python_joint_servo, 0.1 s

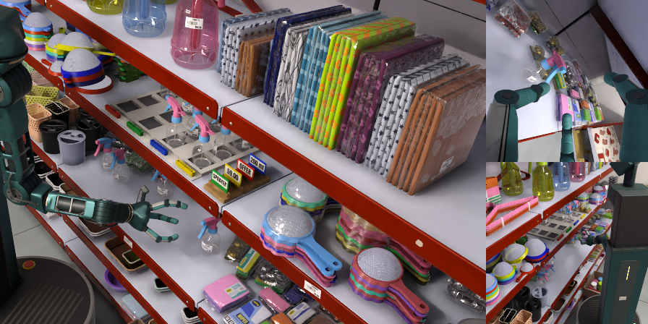R joints -1 -4 99 53 -66 7, 533 133 166, 91 33 -25, 41 -77 49, 86, tips 0 -40 152, 63 37 152, -36 21 152. Torso joints 529. Base. Camera 940 -1126 1315, -14 82 -56, 96 25 12
arm.servo_j([-0.012, -0.077, 1.727, 0.933, -1.159, 0.115])
arm.gripper.move(0.086)
arm.move_thumb(0.000, -0.040, 0.152)
arm.move_index(0.063, 0.037, 0.152)
arm.move_middle(-0.036, 0.021, 0.152)
torso.move(0.529)
base.move(0.000, 0.000, 0.000)

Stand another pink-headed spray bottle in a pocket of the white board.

arm.servo_j([0.037, 0.085, 1.428, 1.029, -1.273, -0.133])
arm.move_index(0.064, 0.036, 0.152)
